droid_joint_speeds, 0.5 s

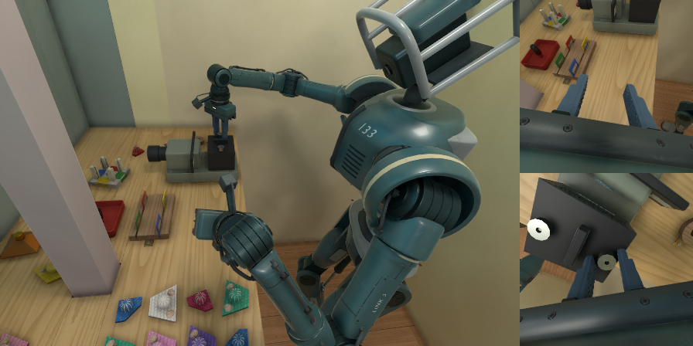R joints 81 43 -72 86 82 -103 165, 520 -248 1065, 0 -1 -100, 83 -55 1, 31. L joints 18 27 13 127 76 -97 136, 430 202 1114, 45 -71 -54, -89 -35 -28, 50. Torso joints 467. Base. Camera 310 608 1547, 5 -80 -60, -99 -12 7

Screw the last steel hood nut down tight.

[0.03, 0.01, -0.06, 0.00, 0.02, 0.03, -1.60, 0.69, 0.00, 0.00, 0.00, 0.00, 0.00, 0.00, 0.00, 0.54, 0.001, 0.000, 0.000, 0.000]
